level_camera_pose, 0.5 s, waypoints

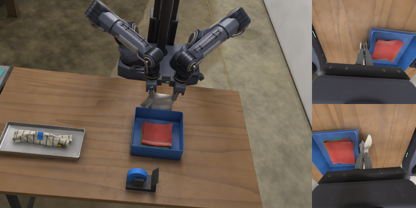R 112 1099 1088, 7 100 0, 3 -1 100, 5. L 223 1098 1085, -7 100 1, -3 0 -100, 4. Base. Camera 1248, 9 73 68, 99 -12 0
R528775522507600500503499600005 L556775521493600501497500400004 B500500500

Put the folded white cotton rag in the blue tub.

R527792493508599509503490600004 L555792492493599510497509400004
